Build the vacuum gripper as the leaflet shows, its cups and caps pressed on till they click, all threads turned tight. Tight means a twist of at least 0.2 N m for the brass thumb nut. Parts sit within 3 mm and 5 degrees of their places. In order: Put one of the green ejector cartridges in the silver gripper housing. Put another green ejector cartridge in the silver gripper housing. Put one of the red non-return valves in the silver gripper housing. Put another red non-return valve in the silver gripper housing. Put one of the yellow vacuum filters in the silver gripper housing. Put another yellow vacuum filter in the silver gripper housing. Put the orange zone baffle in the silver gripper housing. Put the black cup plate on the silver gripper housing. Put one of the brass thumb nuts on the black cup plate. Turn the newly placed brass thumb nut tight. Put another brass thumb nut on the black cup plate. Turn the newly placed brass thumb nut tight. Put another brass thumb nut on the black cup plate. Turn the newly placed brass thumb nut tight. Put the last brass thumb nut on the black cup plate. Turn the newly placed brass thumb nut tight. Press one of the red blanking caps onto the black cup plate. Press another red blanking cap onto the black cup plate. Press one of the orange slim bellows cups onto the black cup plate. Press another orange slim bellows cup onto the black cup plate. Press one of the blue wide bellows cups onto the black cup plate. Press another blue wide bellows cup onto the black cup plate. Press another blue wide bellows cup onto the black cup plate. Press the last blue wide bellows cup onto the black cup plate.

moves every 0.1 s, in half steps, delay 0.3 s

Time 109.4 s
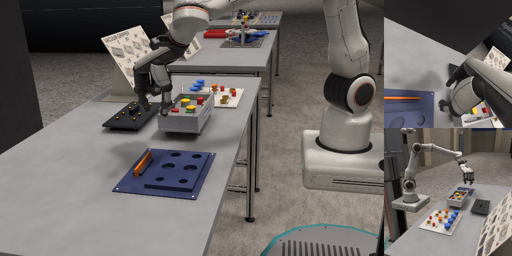C522 R465585497501600502421499562025t521534677i522599678m509562606r486557594l470556584e588499517

R479570437494466502500t500498501i499500500m500500502r500500501
R489566464497478503500t500506499i501492498m500500499r500500498l500500498
R497550486t500502500i500499500m500500501r500500499l501500500
R502526499i500501500r500500501
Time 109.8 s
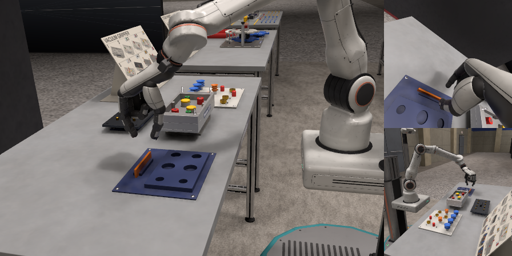C522 R459596478501600501405501532023t522535677i521596678m509562605r486557594l470555585e582502513

R501508504496500501500i499504501m500500501r500500501l500500501
R501498504
hold
R503500501t500501500i500499500
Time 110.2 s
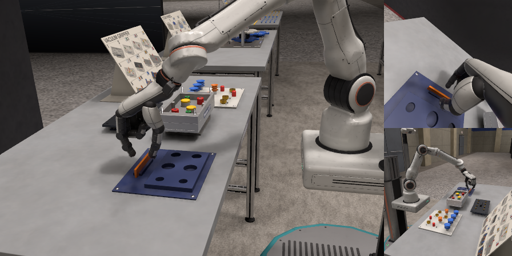C522 R458606474500600501403500525020t521537677i522595678m509562606r486557594l470555585e578504511

R500512500
R500524500
R503526501
R503520501
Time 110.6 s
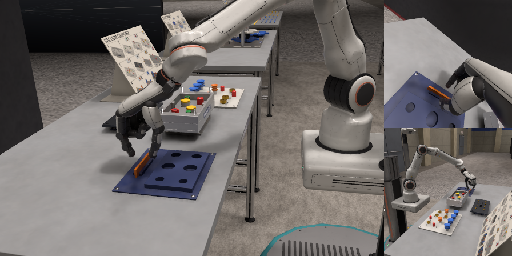C522 R458606474500600500403500525020t521537677i522596678m509562606r486557594l469555585e579503511

hold
hold
hold
Rt500503500i500497500
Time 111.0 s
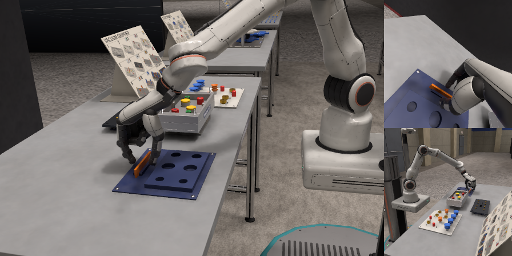C522 R458611474500600500403500525019t522538677i522595678m509562606r486557594l469555585e577504510

Rt500505500i500495500
Rt500505500
Rt500505500i500495500
Rt500504500i500495500
Rt499504500i500495500
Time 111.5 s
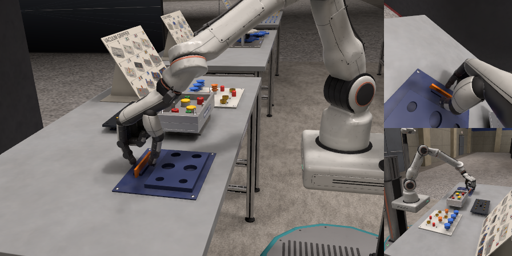C522 R458611474500600500403500525016t522540677i522593678m509562605r486557594l469555585e577504510

Rt499504500i500494500
Rt500504500i501494500
Rt500505500i500494500
Rt500505500i501494500
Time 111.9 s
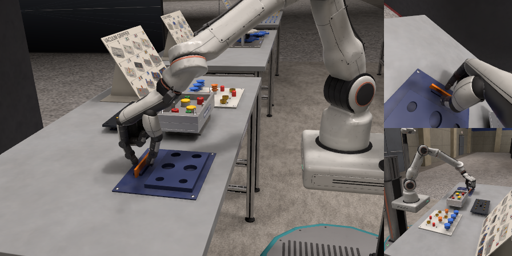C522 R458611474500600500403500525007t522546677i522587678m509562605r486557594l469555585e577504510

Rt500505500i501494500
Rt500505500i501494500
Rt500502500i500496500
Rt500504498i500496498m500500499
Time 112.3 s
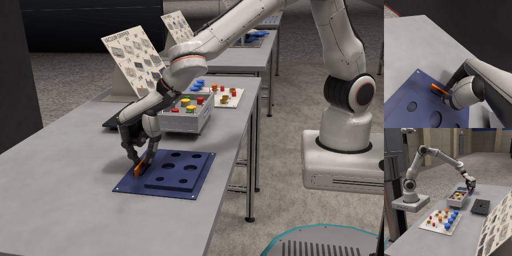C522 R458611474500600500403500525000t521551677i523580679m509562605r486557594l469555585e577504510

Rt501507497i501492496m500500496r500501496l501501497
Rt501511496i502490496m500499495r500500496l501501496
R503496501m500500495r500500496
R503484501m500500495r500500496l501501496
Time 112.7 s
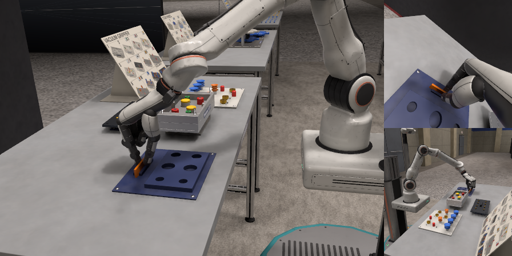C522 R458611474500600500403500525000t521553677i523577679m509562605r486557594l469555585e577504510

R503468503m500500496r500500496
R503446507500502500500m500500496r500501496l501501497
R506430517500508500500m500500496r500501496l500501497
R515424535500520500500
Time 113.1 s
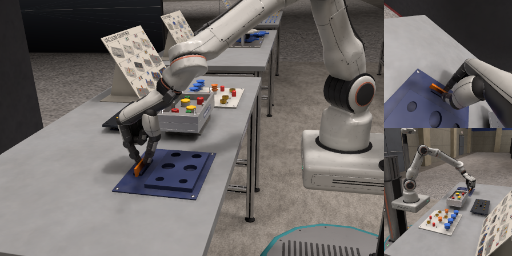C522 R458610474500600500403500525000t521554676i523576678m509562599r486557589l470557580e577504510

R523428551500530500500m500500496r500501496l500501497
R527442560500534500500
R528456562502536499500m500501496r499501497l500501497
R528470564501536497500
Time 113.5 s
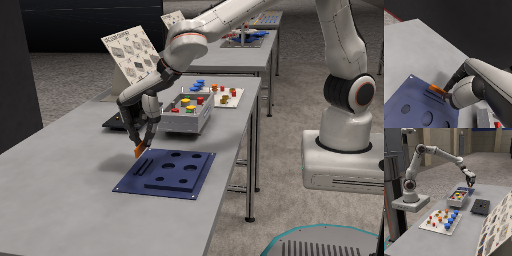C522 R459597478500600500405500533000t521554676i524576678m509562594r486558584l470558576e582502513

R526478565501538497500m500502498r499502498
R526482565502538499500
R528488562502536499500
R528490564503536497500
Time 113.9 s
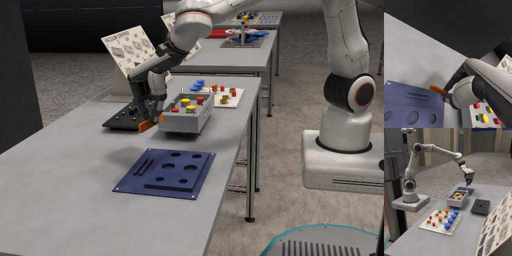C522 R464587491499600499417500556000t521554676i524576678m509563590r486559580l469559573e588499516

R527492567503538497500
R526494565501538497500
R528496564502536499500
R528498564502536499500
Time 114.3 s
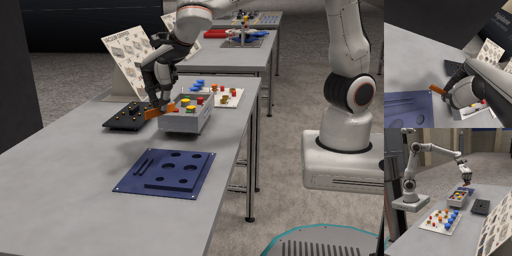C522 R470584504499600499435500576000t521554676i524576678m509564589r485560580l469559572e590499518

R526500565501536497500
R526500565503536497500
R526500565503538497500
R528502564501538497500
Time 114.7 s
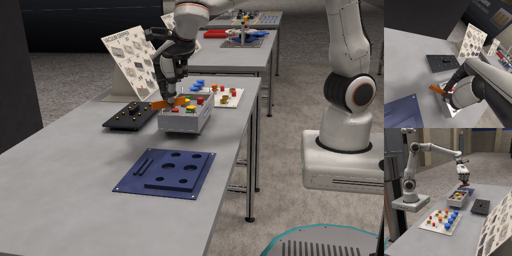C522 R475583518499600499459500591000t521554676i524576678m509564589r485560580l469559572e591498520

R528502564502538499500
R526502565502536499500
R526504565501536497500t502509497r500501499
R526508563501536497500
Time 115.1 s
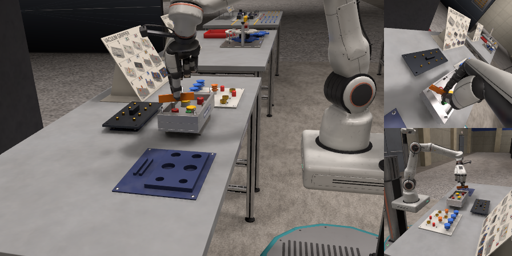C522 R480583531499600499485501599000t521554676i524576678m509564589r485560580l469559572e590499521

R525512557502534499500
R520518542502524499500
R512522527501514497500
R507514514501508497500
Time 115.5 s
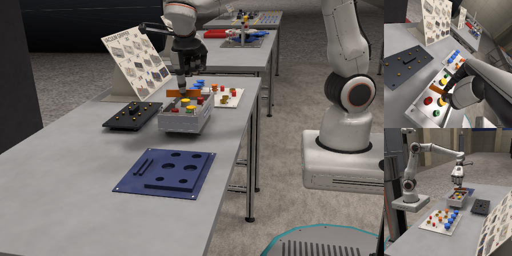C522 R485584545499600499512501599000t521554676i524576678m509564589r486561579l469559572e588499524

R504504505
R503498501502500499500
hold
hold
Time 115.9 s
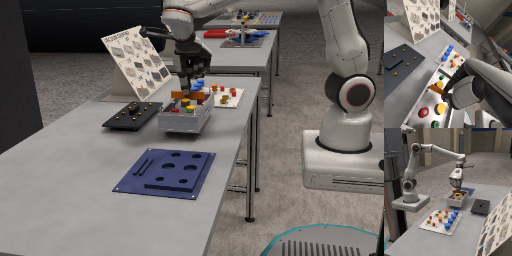C522 R488588551500600499524501597000t521554676i524576678m509564589r486561579l469559572e585500525

hold
R503498501503502501500
R503498501503504503500
R502500499506504504500
R504500499508506505500
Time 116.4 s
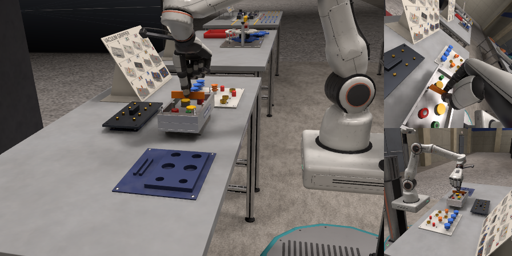C522 R488588552500600500525500597000t521554676i524576678m509564589r486561579l469559572e585500525

R503502497508508505500
R504504499508506505500
R503510501505506502500
R503512501503504501500
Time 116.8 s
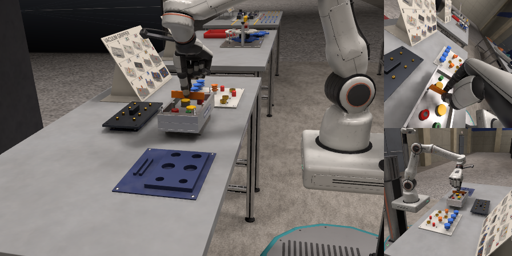C522 R488588552498600504528497596000t521554676i524576678m509564589r486561579l469559572e585500524

R503512501
R504508500
R504506500
R504506499
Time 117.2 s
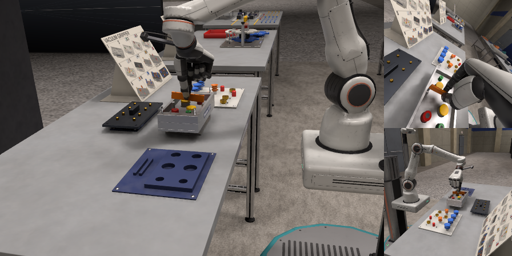C522 R488590552495599509533493594000t521554676i524576678m509564589r486561579l469559572e584500523

R502508499
R498512501499500496500
R497514503497500493500
R497514503497500493500
